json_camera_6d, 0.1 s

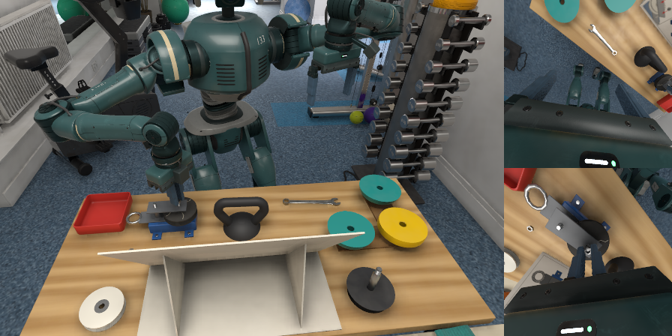R -195 78 782, 1 78 63, 51 -54 67, 12. L 200 -189 776, 0 78 63, -87 31 -38, 110. Base. Camera 655, 0 -77 -63
{"right": {"position": [-0.195, 0.078, 0.782], "rotation": [-0.860, -0.314, 0.403, 0.511, -0.543, 0.667], "gripper": 0.012}, "left": {"position": [0.200, -0.189, 0.776], "rotation": [0.488, 0.552, -0.676, -0.873, 0.306, -0.380], "gripper": 0.110}, "base": [0.000, 0.000, 0.000]}

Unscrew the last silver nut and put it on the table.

{"right": {"position": [-0.195, 0.074, 0.778], "rotation": [-0.858, -0.316, 0.405, 0.514, -0.542, 0.665], "gripper": 0.000}, "left": {"position": [0.200, -0.189, 0.776], "rotation": [0.488, 0.552, -0.676, -0.873, 0.306, -0.380], "gripper": 0.110}, "base": [0.000, 0.000, 0.000]}
